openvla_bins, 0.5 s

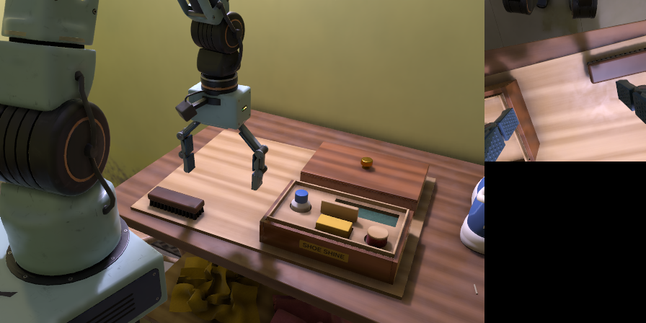R -38 30 906, 0 87 50, -90 -21 38, 133. Base. Camera 592, 0 -86 -50

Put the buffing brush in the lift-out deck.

62 134 164 129 127 126 246 128 128 128
